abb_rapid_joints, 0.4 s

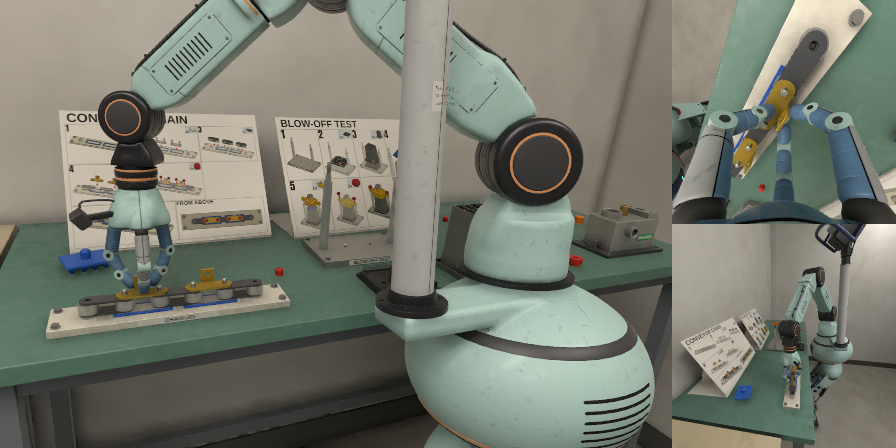R joints -65 43 89 -4 47 65, 207 510 54, -6 0 -100, 100 4 -6, 19, tips 0 -20 146, 14 9 146, -15 8 146. Torso joints 290. Base. Camera -544 528 394, 87 -40 -31, -39 -92 7
MoveAbsJ [-64.8,42.6,89.5,-4.0,46.6,65.4], vmax, fine, tool0;
g_MoveTo 19.4;
Set_thumb [0.0,-19.5,146.2];
Set_index [14.4,8.7,146.1];
Set_middle [-14.6,8.4,146.4];
Set_torso [290.4];
Set_base [0.0,0.0,0.0];

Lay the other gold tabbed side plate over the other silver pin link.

MoveAbsJ [-63.7,37.1,91.1,-3.6,50.4,62.1], vmax, fine, tool0;
g_MoveTo 28.0;
Set_thumb [0.0,-22.9,146.9];
Set_index [18.3,10.7,146.1];
Set_middle [-18.5,10.4,146.3];
Set_base [-0.2,-0.2,0.0];
